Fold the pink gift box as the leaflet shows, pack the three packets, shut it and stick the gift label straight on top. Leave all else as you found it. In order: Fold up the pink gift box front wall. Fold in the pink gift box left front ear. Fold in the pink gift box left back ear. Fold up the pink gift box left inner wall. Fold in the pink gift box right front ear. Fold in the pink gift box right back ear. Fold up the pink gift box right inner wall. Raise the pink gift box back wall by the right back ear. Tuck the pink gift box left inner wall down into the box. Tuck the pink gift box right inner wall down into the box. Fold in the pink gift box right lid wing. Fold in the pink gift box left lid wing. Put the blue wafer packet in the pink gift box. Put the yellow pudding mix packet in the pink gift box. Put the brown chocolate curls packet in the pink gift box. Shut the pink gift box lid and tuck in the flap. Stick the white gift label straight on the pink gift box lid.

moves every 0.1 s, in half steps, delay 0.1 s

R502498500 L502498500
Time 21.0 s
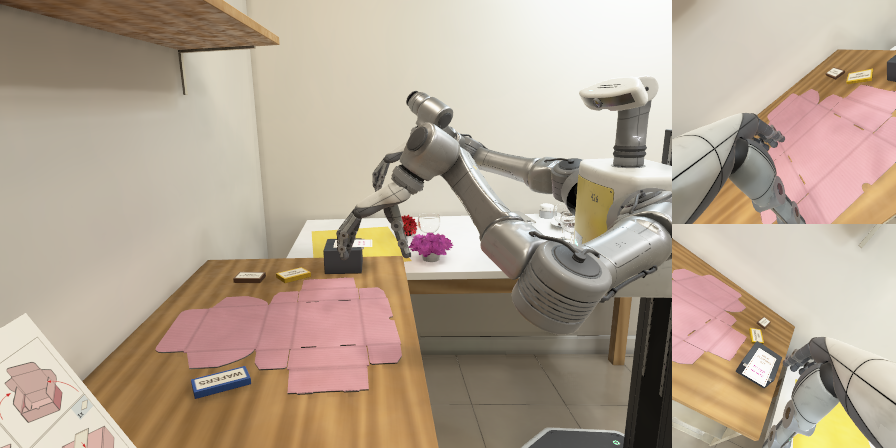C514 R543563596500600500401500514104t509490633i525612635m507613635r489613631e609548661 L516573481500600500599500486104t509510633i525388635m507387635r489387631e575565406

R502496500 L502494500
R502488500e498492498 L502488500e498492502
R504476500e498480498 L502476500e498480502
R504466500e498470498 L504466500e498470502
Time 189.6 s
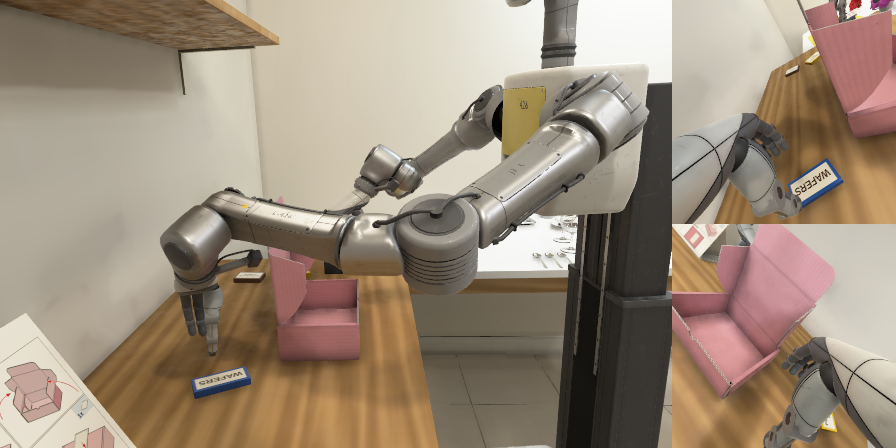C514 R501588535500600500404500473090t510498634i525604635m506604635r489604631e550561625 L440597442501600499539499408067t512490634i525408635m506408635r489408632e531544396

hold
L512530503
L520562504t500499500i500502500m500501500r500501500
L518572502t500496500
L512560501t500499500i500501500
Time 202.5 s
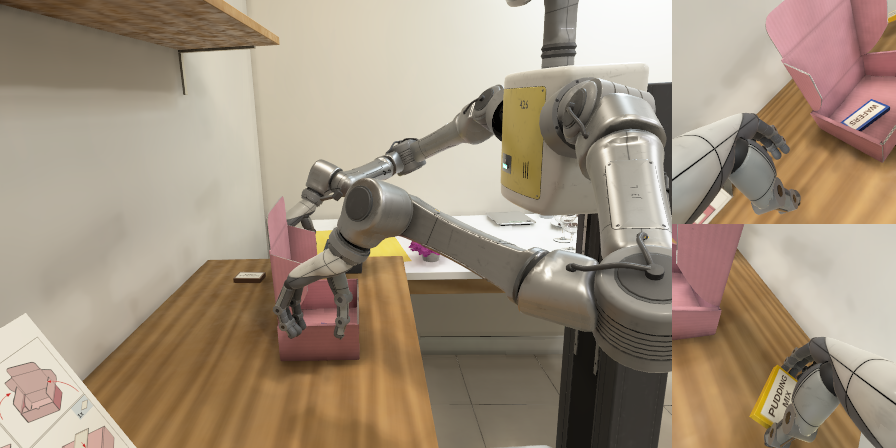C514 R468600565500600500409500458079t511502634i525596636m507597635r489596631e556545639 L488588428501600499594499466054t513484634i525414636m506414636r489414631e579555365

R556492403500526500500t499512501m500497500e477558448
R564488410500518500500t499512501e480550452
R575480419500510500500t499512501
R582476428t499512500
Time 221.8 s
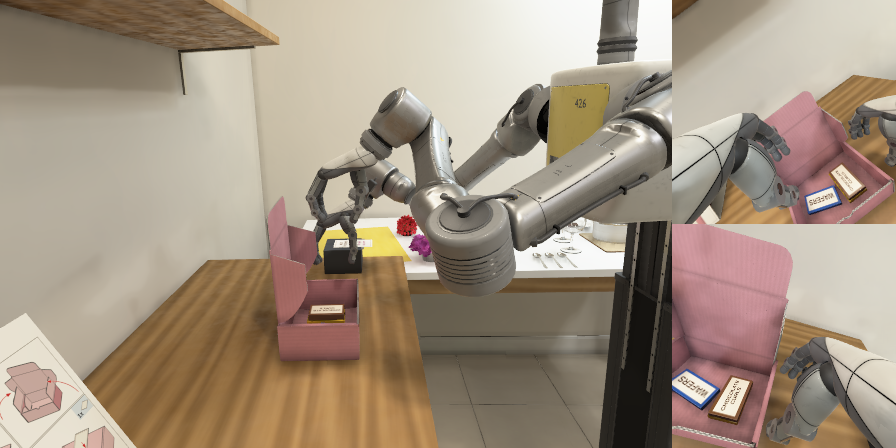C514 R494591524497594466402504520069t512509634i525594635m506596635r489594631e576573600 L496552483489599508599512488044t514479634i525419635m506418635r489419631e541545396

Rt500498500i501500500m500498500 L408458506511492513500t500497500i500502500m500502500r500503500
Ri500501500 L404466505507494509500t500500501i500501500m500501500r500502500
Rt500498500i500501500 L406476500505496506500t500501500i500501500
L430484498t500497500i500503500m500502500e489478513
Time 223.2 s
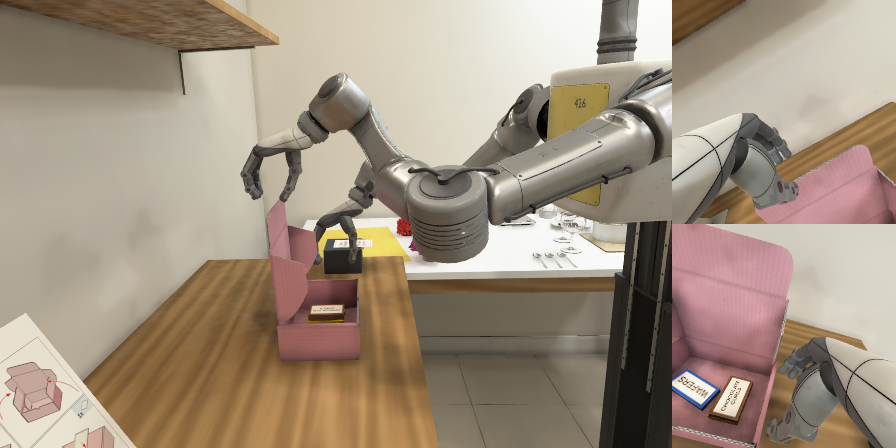C514 R494591524497594466402504520069t512509634i525594635m506594635r489594631e576573600 L465541485479597515597522496035t514475634i525424635m507424635r489423631e536536403

hold
hold
R501528488 L508518499t500497500i500503500m500503500r500503500
R500554478 L512536499500500502500t500496500i500502500m500501500r500506500
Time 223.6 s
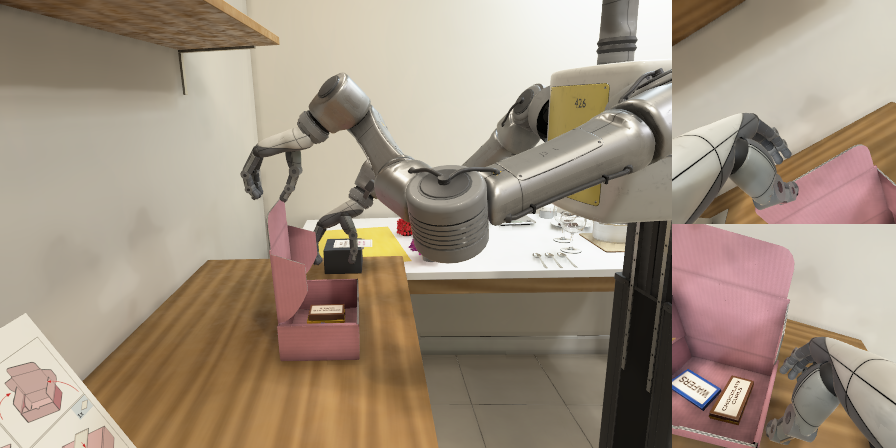C514 R494591524497594466402504520069t512509634i525594635m506594635r489594631e575573600 L465541485479597515597522496035t514475634i525424635m507424635r489423631e536536403

R502558482 L510546497t500499500i500501500r500501500
R503544492 L504544498t500497500i500503500m500503500r500503500
R504526500 L502528500t500499500i500501500m500501500r500502500
R504526500i500499500 Lt500494499i500503500m500502500
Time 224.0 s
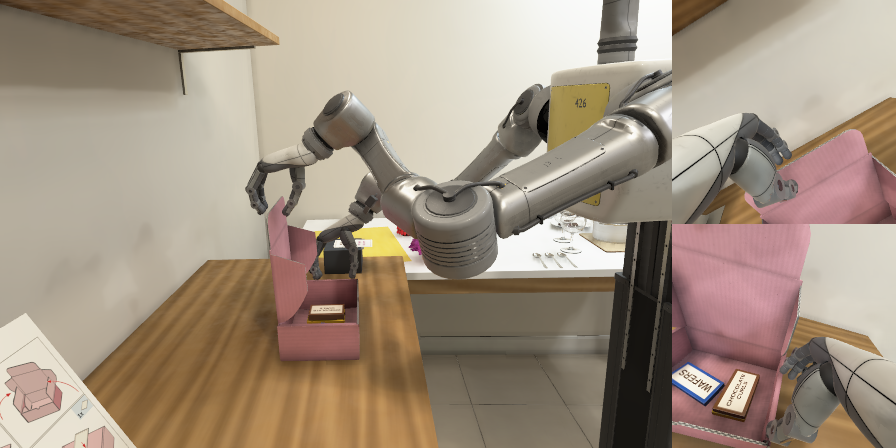C514 R494599521497594466402504520069t512508633i525594635m506594635r489594631e578577597 L467549485478596515597523496031t515472634i525426635m507425635r489426631e538542402

Rt500500501 L498502498t500498500m500502500
Lt500498500m500501500
Lt500495499i500503499m500502499
Lt500501500i500501500m500500501
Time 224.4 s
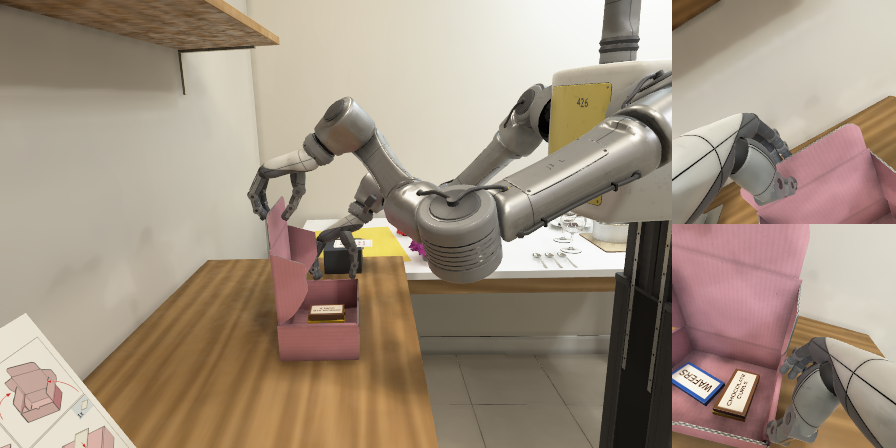C514 R494599521497594465402505520069t512508633i525594635m506594635r489594631e577577597 L467552485478596515597523496024t515469634i525429635m507428635r489429631e539543402

Rt500501501 Lt500497499i500502500m500501500
Ri499499500 L498498500t499503501i500499501
hold
Li500499500
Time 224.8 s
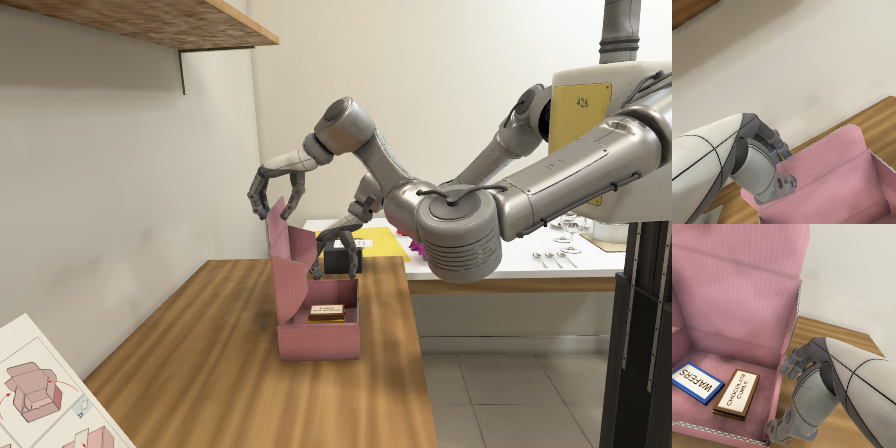C514 R494599521498594465402505520069t512508634i525594635m506594635r489594631e577577597 L467551485478596515597523496022t516468634i525430636m506429635r489429631e539543402

Ri499498501
R506526499502500504500
Lt501496500i500504500m500503500r500504500
Rt500501501 Lt501494500i500505500m500504500r500505500
Rt500503500i499499500m500499500 Li500505500m500504500r500505500
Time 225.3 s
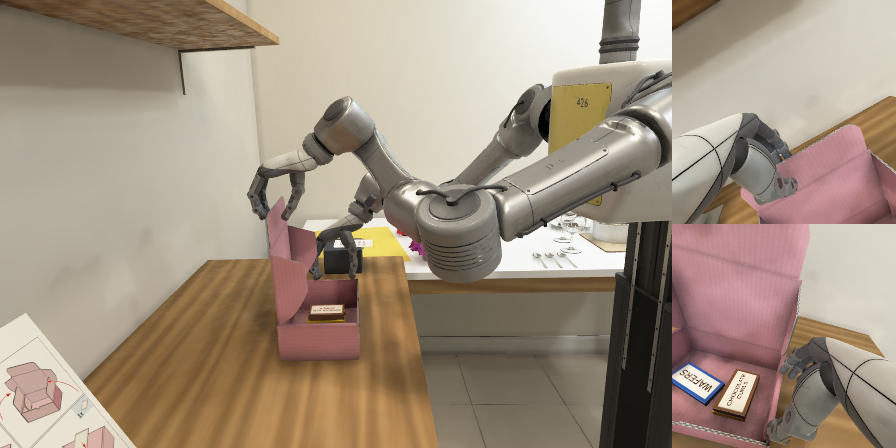C514 R494599521497594465402505520069t512508634i525593636m506594635r489594631e577577597 L467551485478596515597523496024t515469634i525430635m506429635r489429631e539543402

Rt500508500i500497500m500498500 Lt501495500i500505500m500505500r500505500
Rt500512500i499494500m500496500 Lt501495500i500505500m500504500r500505500
Rt501512500 Li500505500m500505500r500505500
Rt500509500i499494500m500499500 Lt501496500i500506500m500505500r500506500
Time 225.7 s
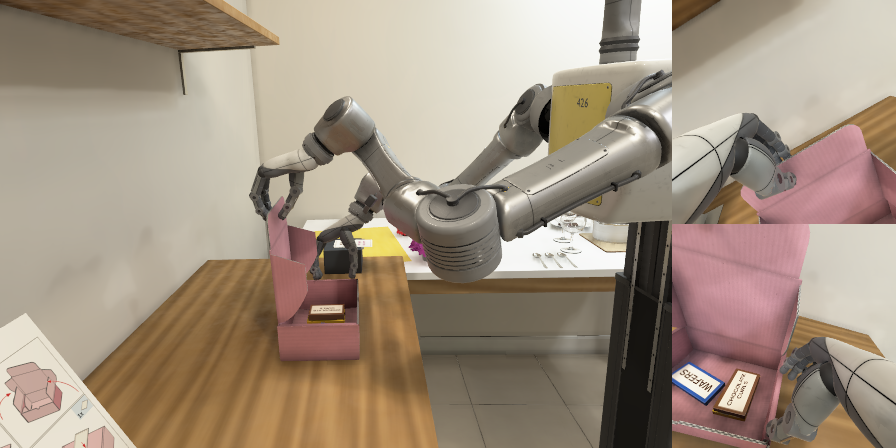C514 R494599521497594465402505520068t512509634i525594636m506592635r489594631e577577597 L467551485478596515597523496010t516462634i525437636m506436635r489436632e539543402

Rt500507500i500495500 Lt501496500i500505500m500505500r500505500
Rt500505500i500496500m500502500 Lt501496500i500505500m500505500r500505500
Rt500504500i500497500 Lt500500499i500501500m500505500
Rt500503500i500498500 Lt501495498i499504498m500500499r500502499
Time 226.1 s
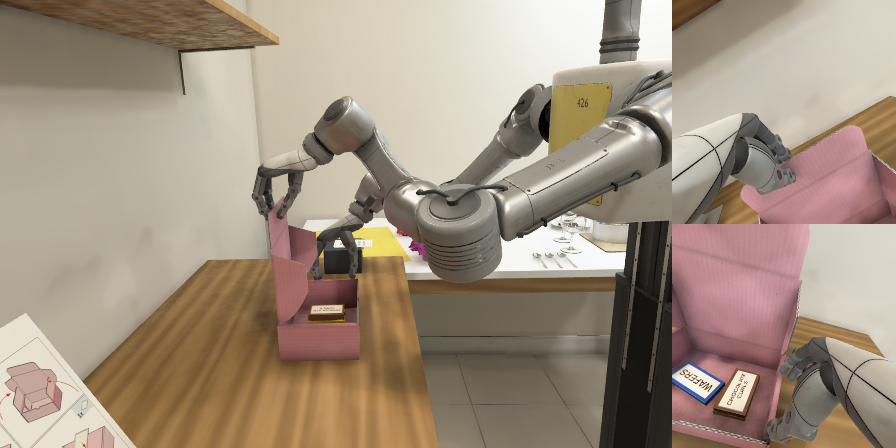C514 R494599521497594465402505520067t512509634i525593636m506591635r489594631e577577597 L467551485478596515597523496001t517459635i525442636m506441635r489442632e539543402

Rt500502500m500501500 Lt501488496i498507497m500501499r500503499
Lt502481493i498509496m500501498
Ri500499500 Lt502481493m500503498
Rt500502501 L504500500501498508500t502483494i498510496r500504498
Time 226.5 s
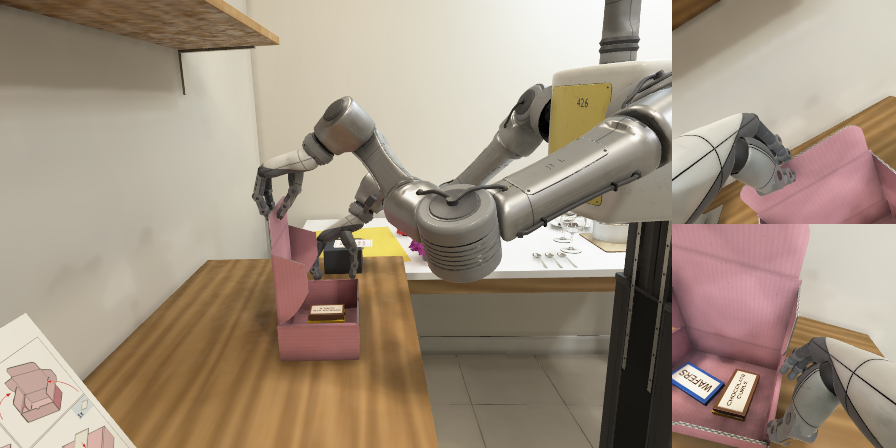C514 R494599521497594465402504520068t512508633i525593635m506592635r489594631e578577597 L467551485478596515597523496000t517458634i525443636m507442635r489443632e539543402

L510502499502498522500t501483494
L516504499503500532500t501483494e522532476
R504526498 L518506498501500536500t501483494
Rt500501500 L516508499501500538500t501483494
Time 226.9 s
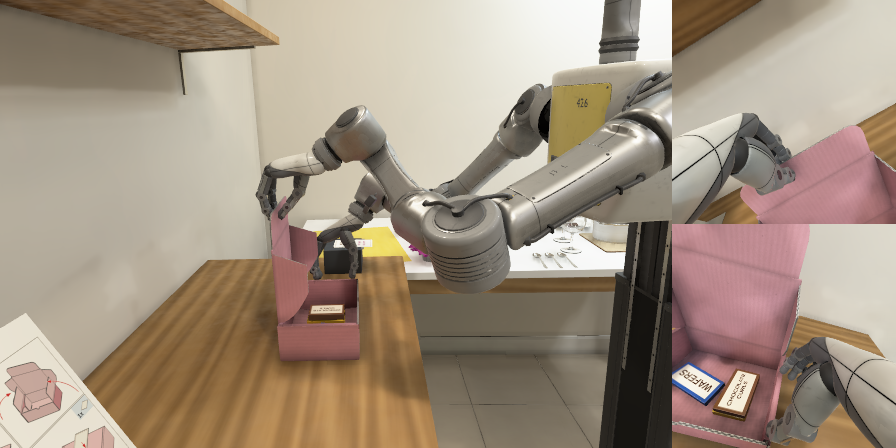C514 R494599521497594465402505520068t512509634i525593635m506592635r489594631e577577597 L468551485465592515593536497000t517457634i525443636m507442634r489443632e541547400

L514510499501500536500t501484494m499504498
L514512499501500536500t501484494
Rm500501500 L514516499501500536500t501484494
L514518499503500536500t501484494e533542487
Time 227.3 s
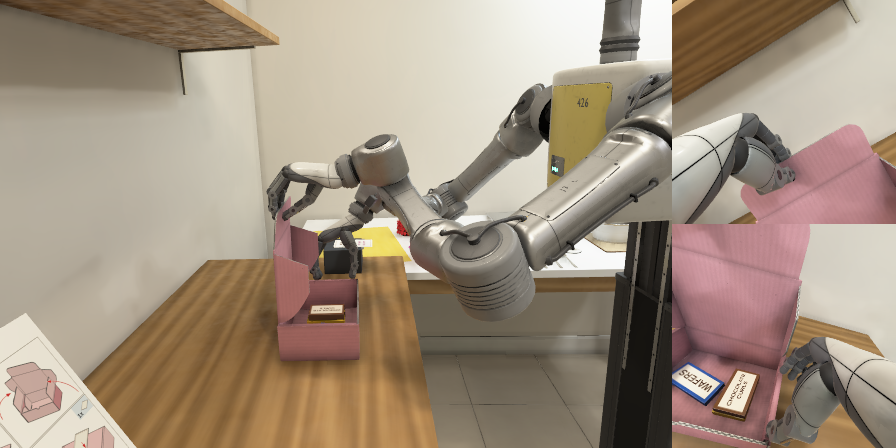C514 R494599521497594465402504520068t512508633i525593635m506592635r489594631e577577596 L471552485442580516580559497000t517457634i525442636m506442635r489442632e547556396

L514522499503500536500t501485494i498512495e533542489
L514530499501500536500t501485495e535544491
L514536499501500536500t500486495e537546493
L512550499501500530500t500487495e538542497
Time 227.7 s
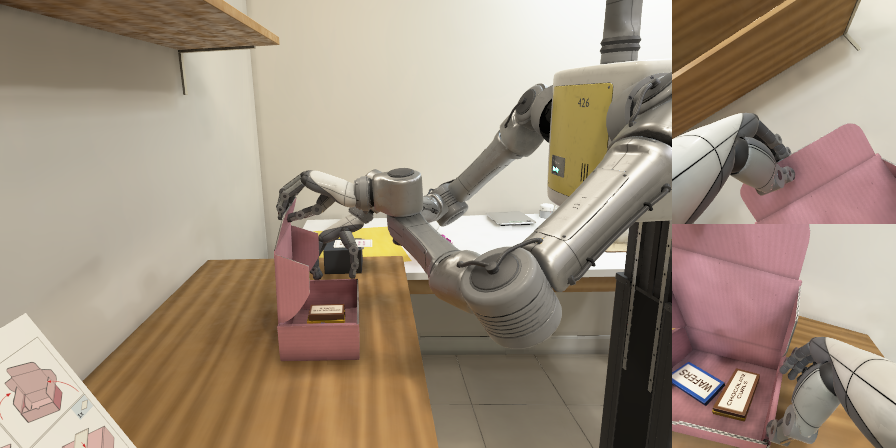C514 R494599521497594465402504520068t512509633i525594635m506593635r489594631e577577596 L474553484423561517562579498000t518456633i526440636m506441635r489441632e554564394

L506568499499500516500t501486494m500505498r500505498e532536499
L506574499501500506500t500493498i498506498m500503499r500502499e528530501
L510564501t500499500i500499500m500499500r500499500e524526502
L512554501t500499499i500497500e520520502
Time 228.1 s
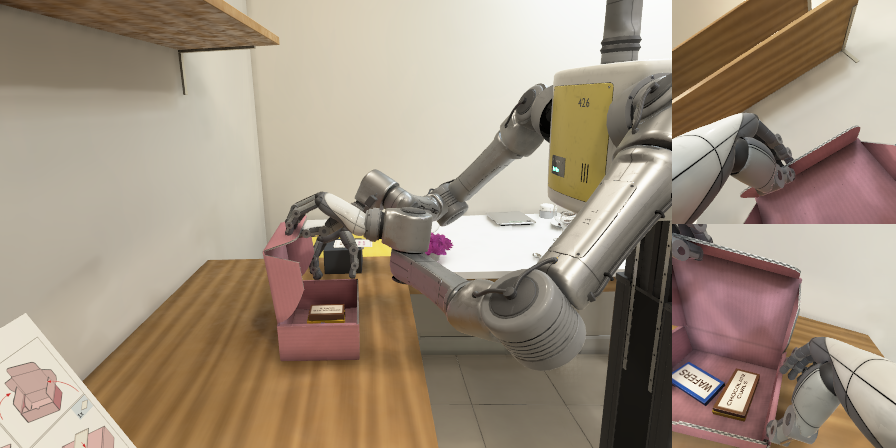C514 R494599521497594465402504520069t512508633i525593635m506593635r489594631e577577596 L476563484415549517549587498000t517457634i526442635m506441635r488442632e561571393

L508550501i500498500m500501500r500499500e516518503
L500550502i500501500m500505499r500503499e510514505
L490554503i500501500m500507498
L494532501t501497498i500496500m499505497r500501498
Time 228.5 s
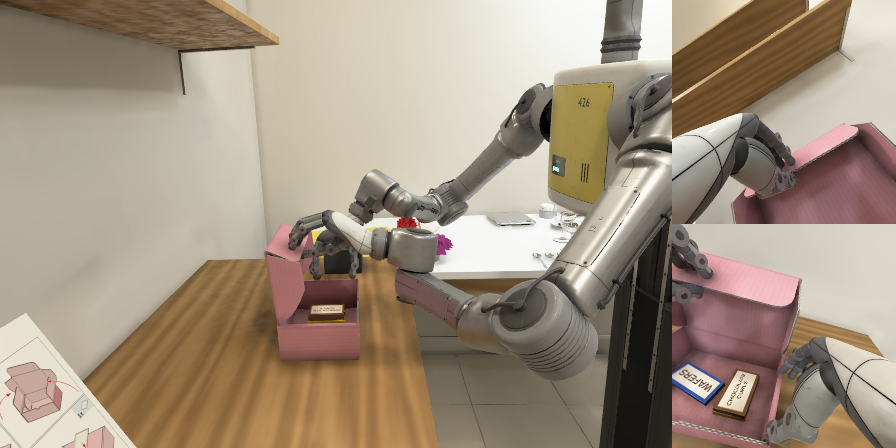C514 R494599521497594465402504520069t512508633i525593635m506593635r489594631e577577596 L479572484414548517548588498012t516463635i526439636m506431638r488435634e564575393

L516488499t499507500i499491499m500498497r500492499
L530458497t499505501i500495500m500499499r500494500
L532448497t499507501i500495500m500495500r500494500e497492490
L524448498t499505501i500498500m500496500e491488495
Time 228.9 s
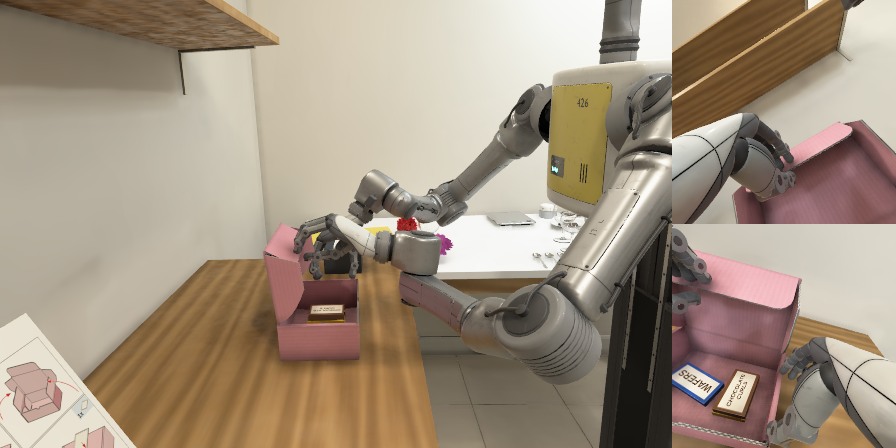C514 R494599521497594465402504520069t512508633i525593635m506593635r489594631e577577596 L481571484415549517549587498013t516463633i525433635m506434634r488433632e565576393

L516450499t499508500i499495499m500491500r500495499e488488499
L508460499t499503500i499499499m500496500r500499500
L504472500t499505500i500496500m500495501r500496500
L502486500t499506500i500494500m500495501r500494500
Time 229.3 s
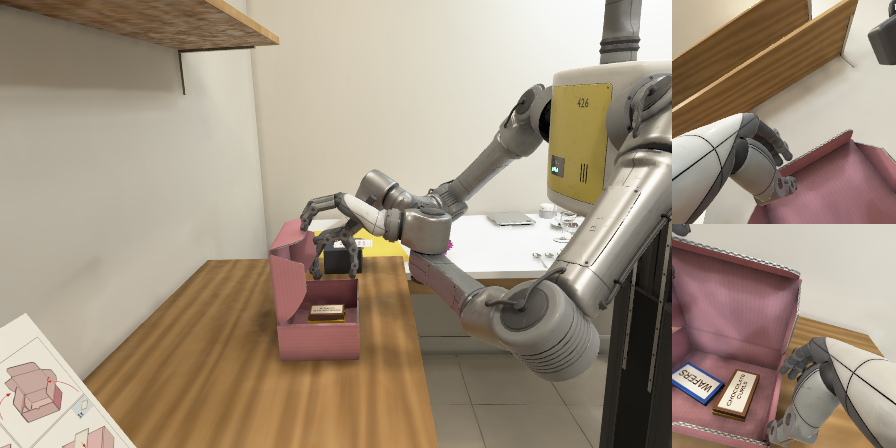C514 R494599521497594465402504520069t512508633i525593635m506593635r489594631e577577596 L485561484415549517550587498025t515469634i525429635m506427634r488429631e564574391

L500496500t498510500i500491501m500492501r500491500
Li500492500r500492500
hold
Li500498500
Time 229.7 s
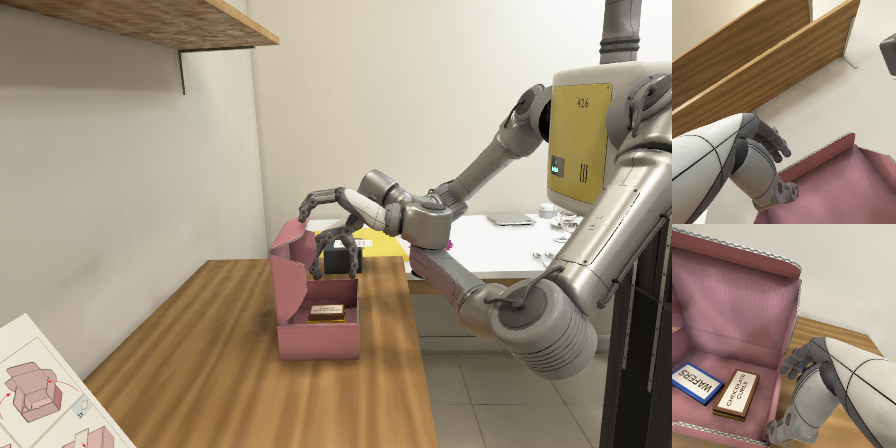C514 R494599521497594465402504520069t512508633i525593635m506593635r489594631e577577596 L486559484415549517550587498041t514478634i525421636m506420635r488421632e563574392

hold
hold
L500502500
hold
hold
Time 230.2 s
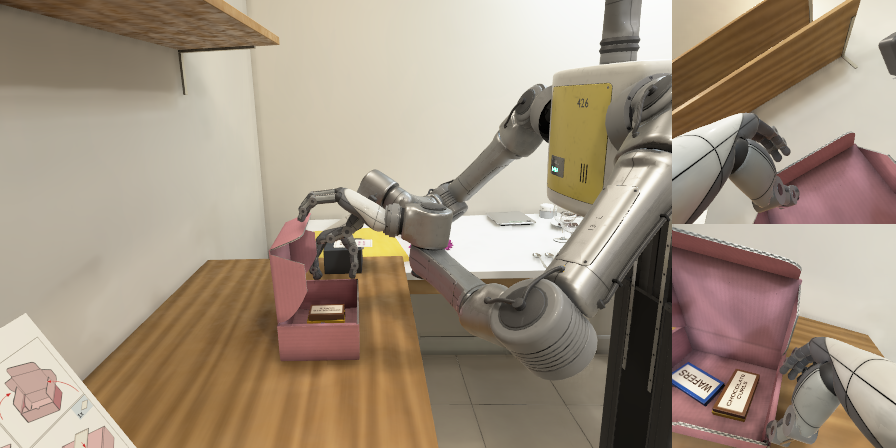C514 R494599521497594465402504520069t512508633i525593635m506593635r489594631e577577596 L486560484415549517550587498045t514480634i525419636m506419635r488418632e563574392

hold
L491486507497502486500
L483472512492502473500t500501500i500499500m500499500r500499500
L479464516489504467500e451454518
L482466518489504467500e447448519
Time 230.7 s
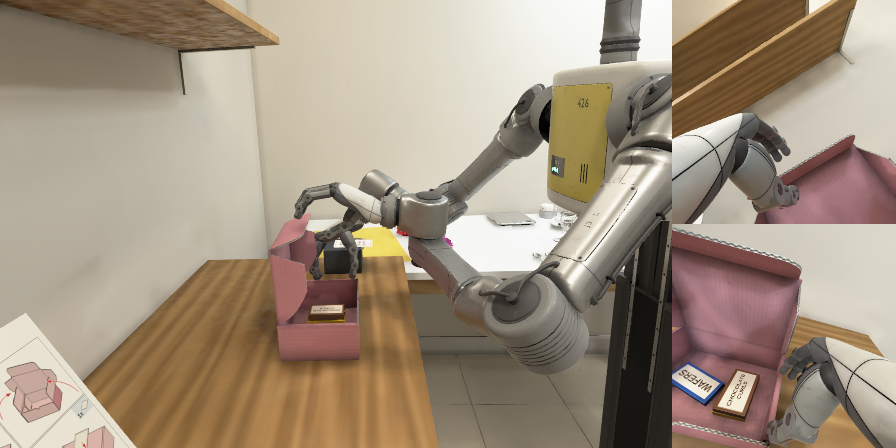C514 R494599521497594465402504520069t512508633i525593635m506593635r489594631e577577597 L484558485418555517555583496045t514480634i525419636m506419635r488418632e560571393

L481466516489504467500t500501500i500499500m500498500r500499500
L481466516489504467500t500501500i500499500m500499500
L479468516489504467500
L479474514489504467500t500501500i500499500m500499500r500499500
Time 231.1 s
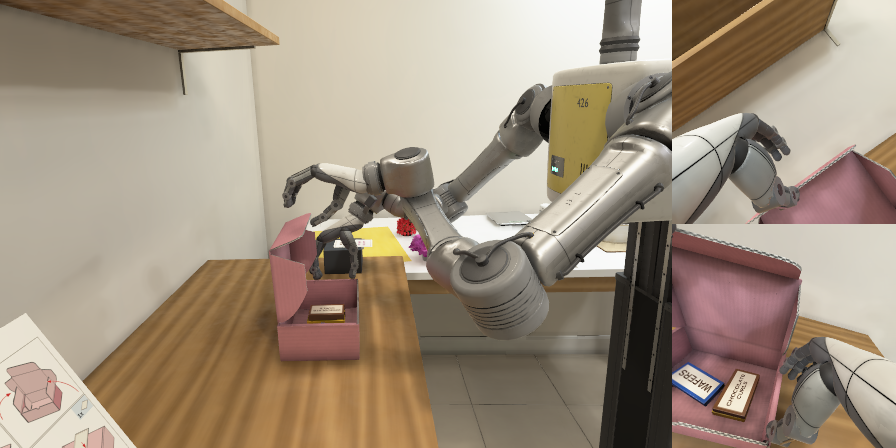C514 R494599521497594465402504520069t512508633i525593635m506593635r489594631e577577596 L480551489437576514575564487047t513481634i525418636m506417636r488417632e549560398

L477482510491504467500t500501500e462444522
L477492510491502467500e466448521
L476502506491502467500t500501500
L476508506493502466500
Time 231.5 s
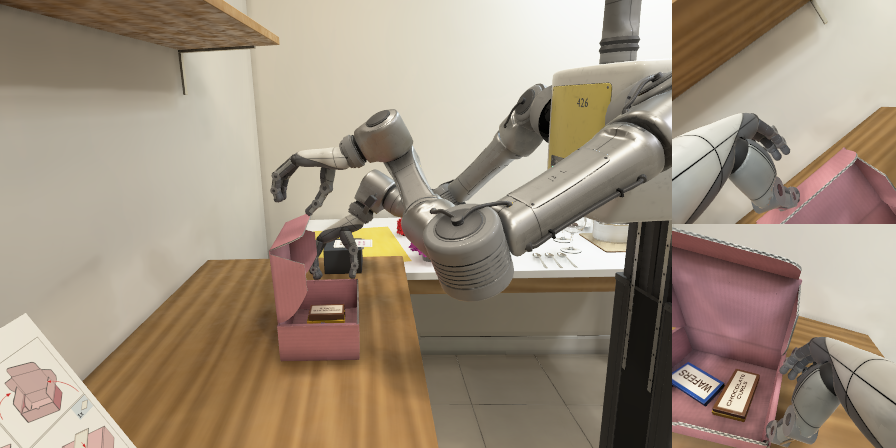C514 R494599521497594465402504520069t512508633i525593635m506593635r489594631e577577596 L477548491455589510587546482049t513481634i525417636m506416636r488416632e541548403

L474514502493500466500
L472518501493500466500
L472520503493500466500
L476520502493500468500
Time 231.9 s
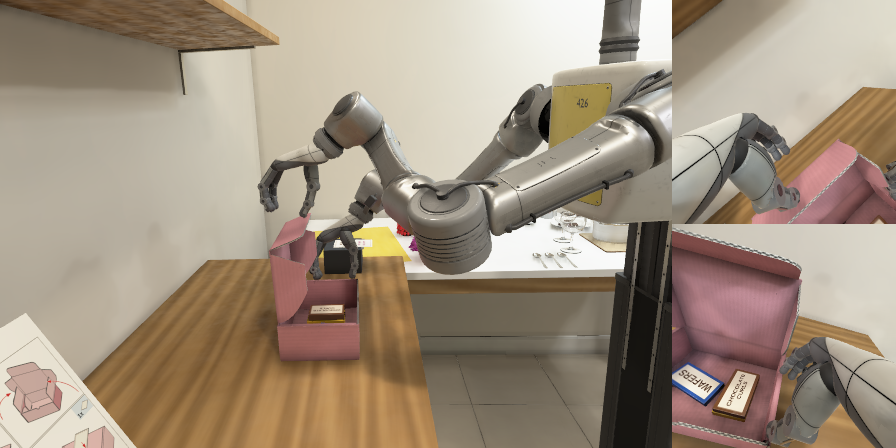C514 R494599521497594465402504520069t512508633i525593635m506593635r489594631e577577596 L472552492482598504596518479050t513482634i525417636m506416636r488416632e536541408

L482514502494500478500
L490506501497500488500
L496502498
hold
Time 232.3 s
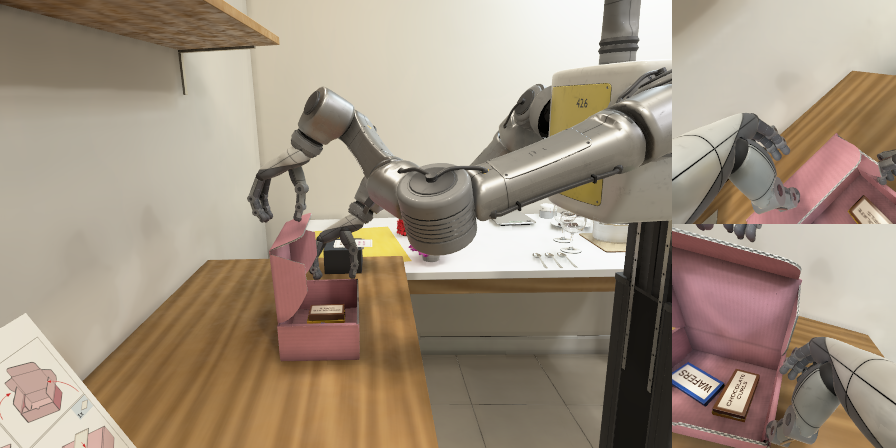C514 R494599521497594465402504520069t512508633i525593635m506593635r489594631e577577596 L469555492499600500598501478050t513482634i525417636m506416636r488416632e534537414

L500500498
hold
L502504500500500498500
L514522499497500488500
L530542497494500478500
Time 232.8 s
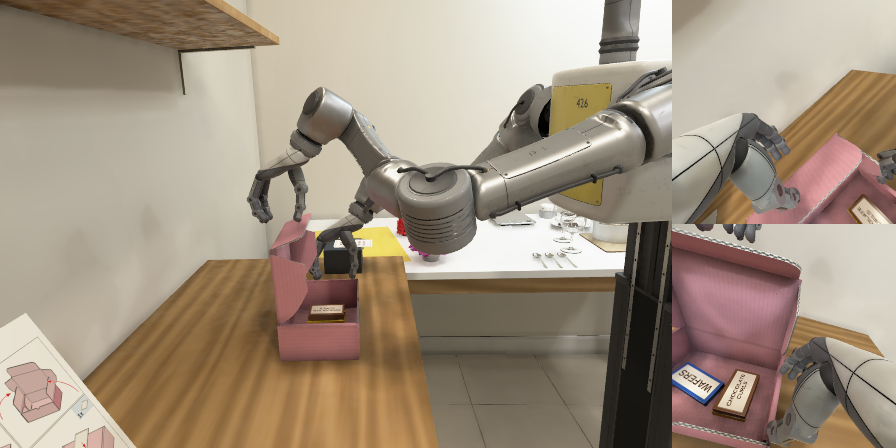C514 R494599521497594465402504520069t512508633i525593635m506593635r489594631e577577596 L469555492500600500598500478050t513482634i525417636m506416636r488416632e534537414

L540552498496500482500
L544552498
L550550496501500508500e523544470
L556546495504500522500
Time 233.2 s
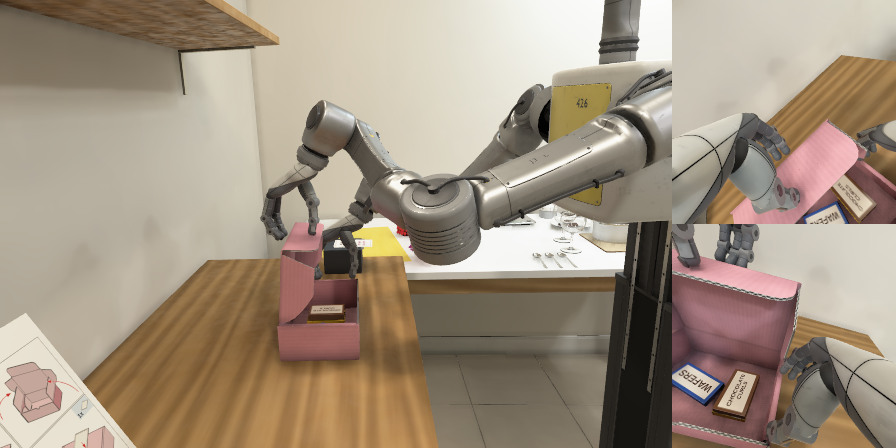C514 R494599521497594465402504520069t512508633i525593635m506593635r489594631e577577596 L477565492511599498597489479050t513482634i525417636m506416636r488416632e536542414

L558546495507500532500
L556548495509500533500
L550554496509500533500
L544560496507500534500
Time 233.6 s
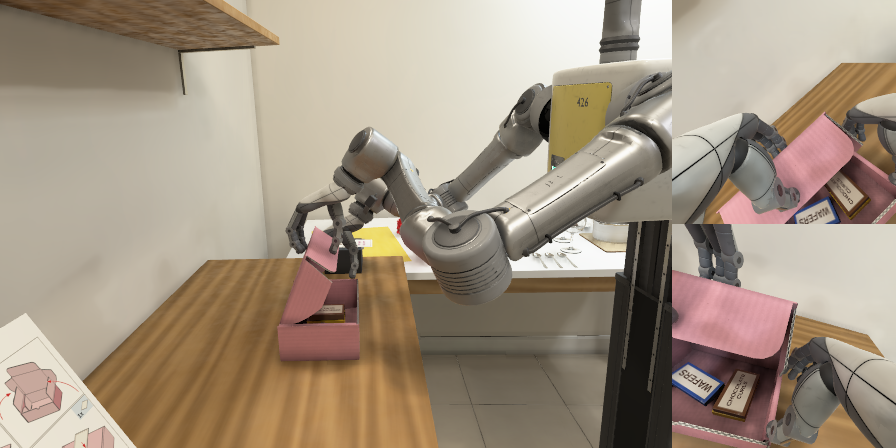C514 R494599521497594465402504520069t512508633i525593635m506593635r489594631e578577596 L488574491490600502597510479050t513482634i525416636m506416636r488416632e544555405

L540564496507500534500
L534566497509500533500e558560471
L530568497506500528500
L524566498503502516500
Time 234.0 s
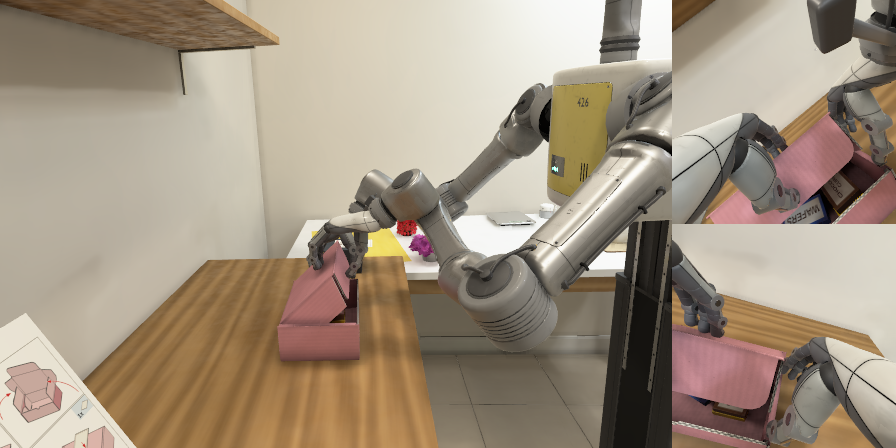C514 R494599521497594465402504520069t512508633i525593635m506593635r489594631e578577596 L496586491466594507592534480051t513483634i525416636m506416636r488416632e555569399

L514550499499502494500t500498500i499501500
L506532499494500474500
L500518500491500467500t501496500
L500514500491500465500t501496500i500501500e469476517
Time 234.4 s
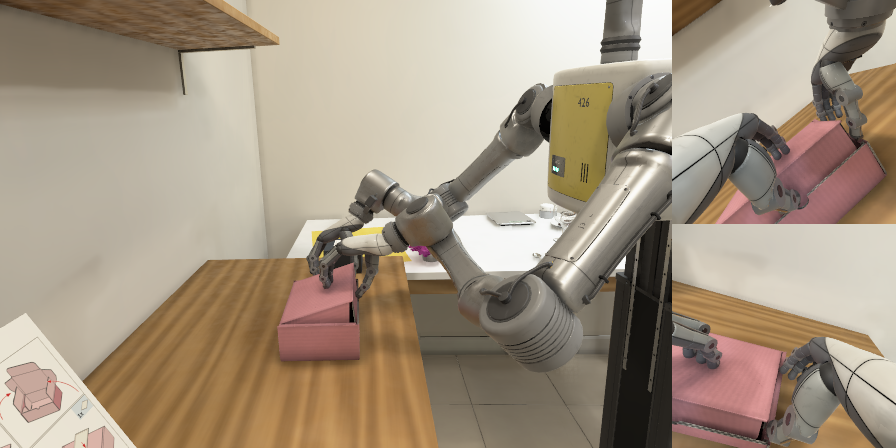C514 R494599521497594465402504520069t512508633i525593635m506593635r489594631e577577596 L500595491467594507592533480053t513484634i524416635m506415635r488416632e560574398

L502516500493500465500t501496500m501501500e471476517
L502518500493500468500i501500500
L504520500496500480500m500503500
L502520500t500501500m500503500
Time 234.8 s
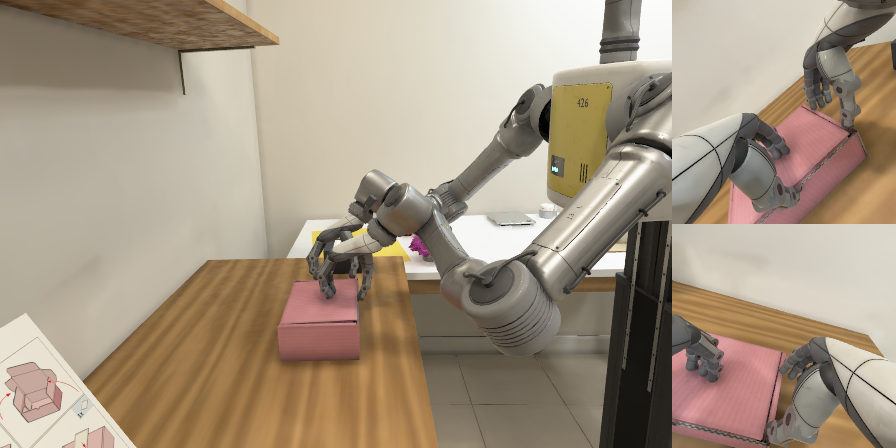C514 R494599521497594465402504520069t512508633i525593635m506593635r489594631e577577596 L501599491491600502597509479049t513480634i525417635m507415635r488416632e555569401

L502516500t500502500
hold
hold
Lm500503500
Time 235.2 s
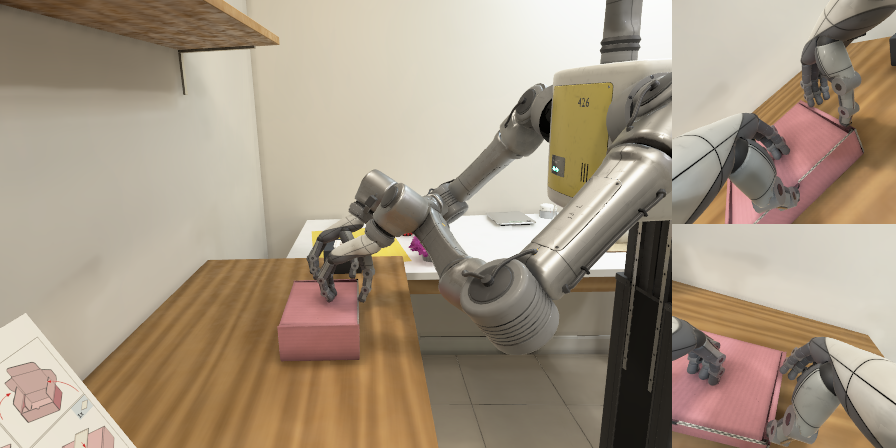C514 R494599521497594465402504520069t512508633i525593635m506593635r489594631e577577596 L501600491493600502597507479049t513481634i525417635m507415635r488416632e555570401

R504520500 L502510498i500499500
R504494504t500501501i499500500 L502482498
R503462508t500500501e489482513 L502450500m499504501
R503428508t500497500i500502500m500502500r500502500e477468516 L500422500m499501500
R507418509i500502500e473464514 L504418500m500499500
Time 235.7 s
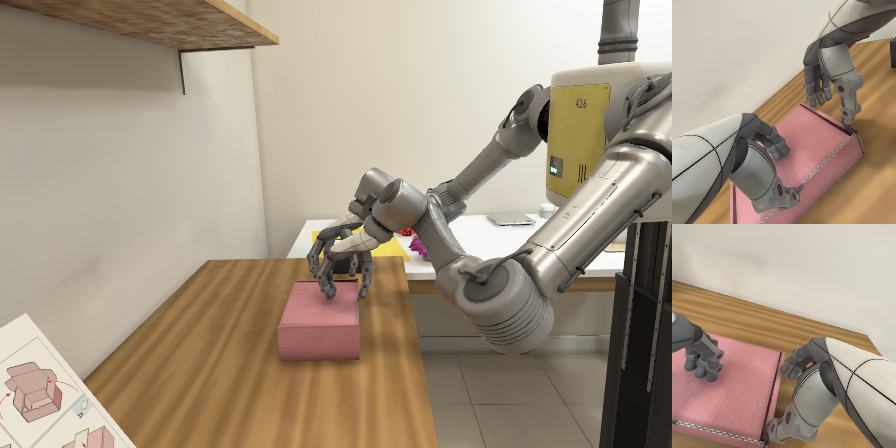C514 R493597522497594466402504520068t512509634i525593635m506593635r489594631e577576598 L501596491495600502598506479049t513482634i525416635m507418635r488416632e554568401

R507440505m500502500r500502500 L506442499m500498500
R502468502t500499500 L504468500
R500486500 L500488498m500499500
L500496498
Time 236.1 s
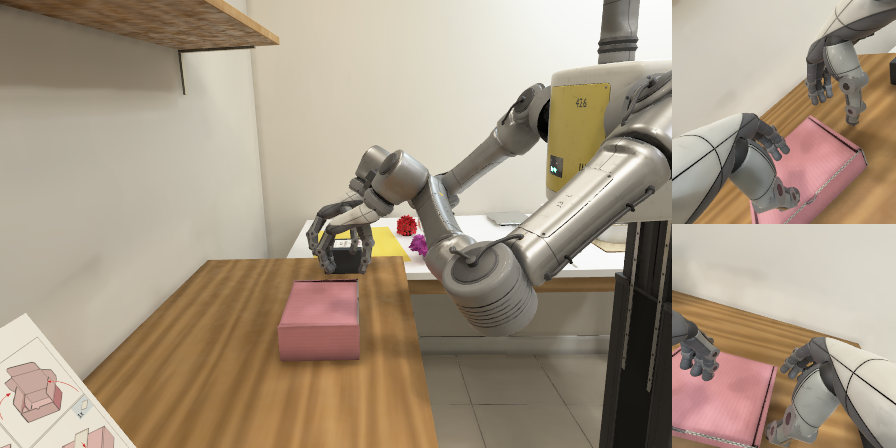C514 R494584523496594466402503520073t511506633i525595635m506595635r489596631e573571600 L501584491495600502598506479049t513482634i525416635m506417635r488416632e550563403

hold
hold
hold
hold
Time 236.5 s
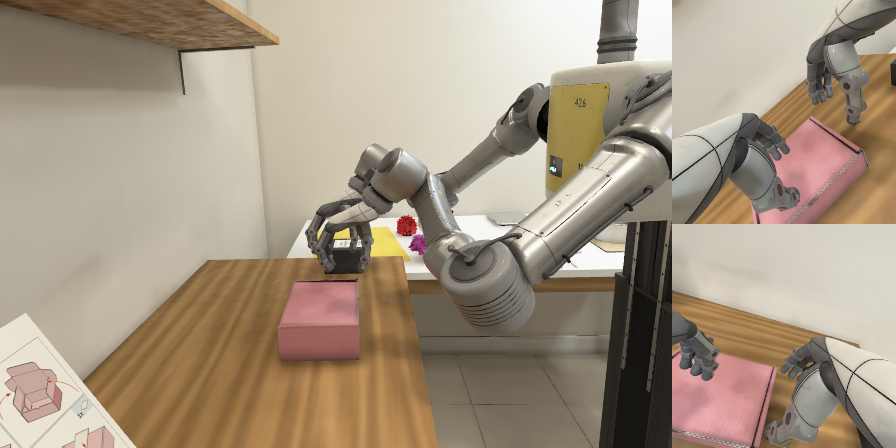C514 R494584523496594466402503520073t511506634i525595635m506595635r489596631e572570600 L501583491495600501598505479050t513482634i525416635m506416635r488416632e549563403

L504500498
hold
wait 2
B500503496
L502498498 B499510484
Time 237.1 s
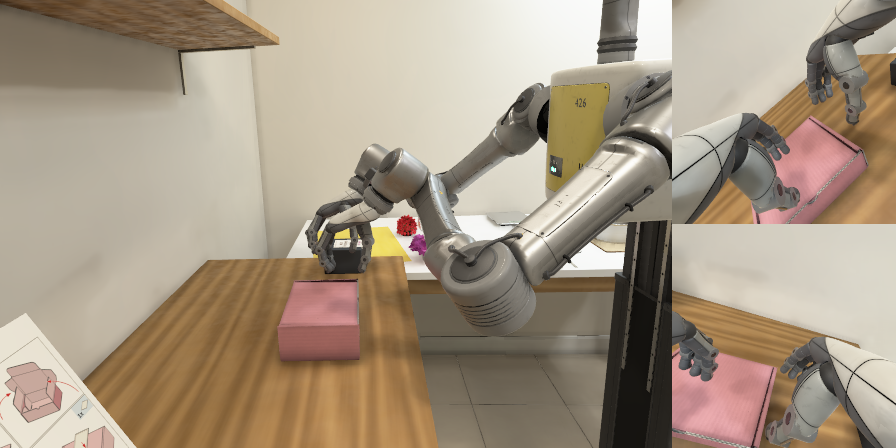C514 R494584523496594466402503520073t511506634i525595635m506595635r489596631e572570600 L501583491495600501598505479050t513482634i525416635m506416635r488416632e549563403

B498520467
B498529452
B498536441
B498540434
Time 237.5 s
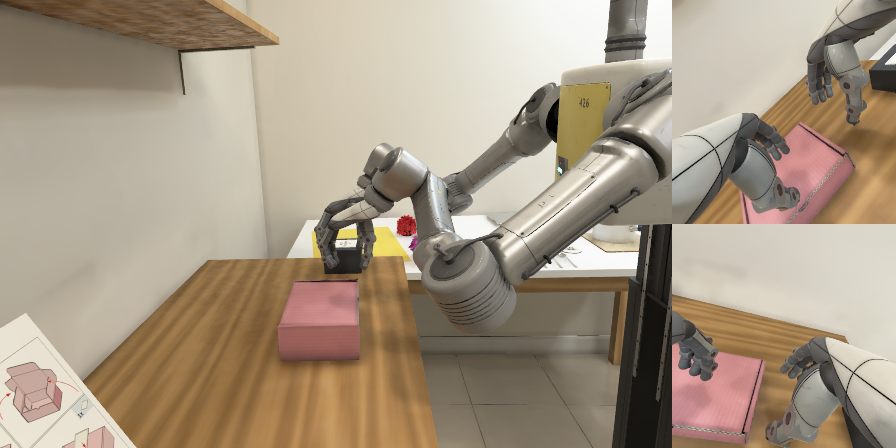C514 R500584530493594466405503530073t511506634i525595635m506595635r489596631e583570598 L503583497495600502595505468050t513482634i525416635m506416635r488416632e543563403

B498541432
B499539436
B499533445
B499525458
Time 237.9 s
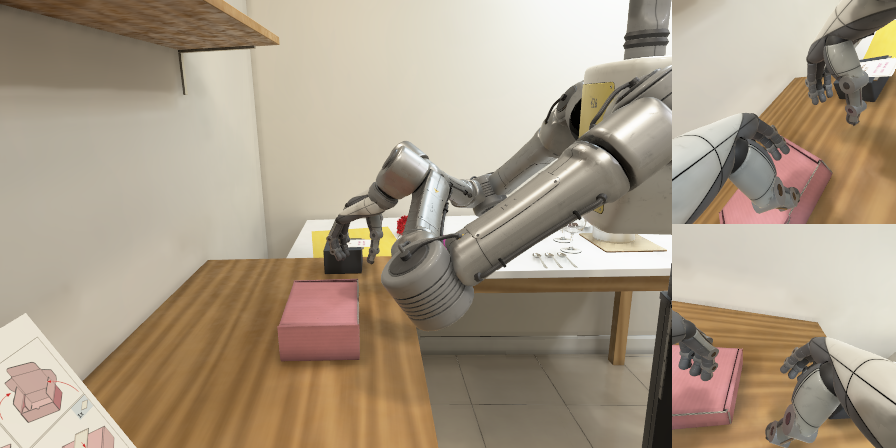C514 R511584540486594469412503548073t511506634i525595635m506595635r489596631e606570591 L508583507495600503587505451050t513482634i525416635m506416635r488416632e529563408

B499515474
hold
hold
hold
